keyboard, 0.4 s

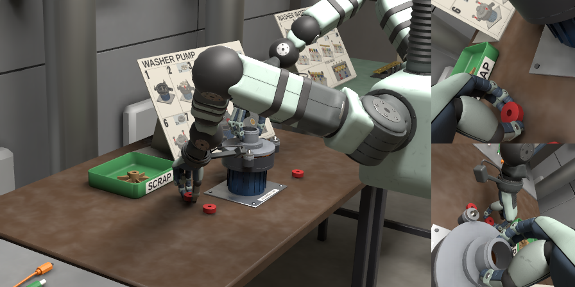R 95 497 1586, 2 100 0, -86 1 -50, 37, tips 13 15 104, 21 64 105, 5 64 105, -8 36 47. L -37 622 1499, 1 100 0, 47 0 -88, 22, tips 13 -21 104, 20 -56 105, 5 -55 105, -9 -36 47. Base. Camera 643, 1 32 95, 100 -3 0

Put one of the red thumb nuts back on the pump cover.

R> r1 thumb -1 -11 2 index 1 6 1 middle 0 5 0 L> d4 r66 w1 q3 x15
